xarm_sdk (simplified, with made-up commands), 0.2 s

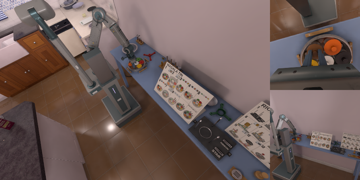R -114 -319 55, 0 0 -100, 98 -18 0, 19. Base. Camera -1002 56 993, 54 -19 -82, -55 -82 -18
arm.set_servo_cartesian([-113.8, -319.4, 54.8, 179.9, -0.1, 79.8])
arm.set_gripper_position(143)
base.move(0.0, 0.0, 0.0)

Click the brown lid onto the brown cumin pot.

arm.set_servo_cartesian([-113.0, -320.5, 74.7, 179.8, -0.1, 79.7])
arm.set_gripper_position(228)
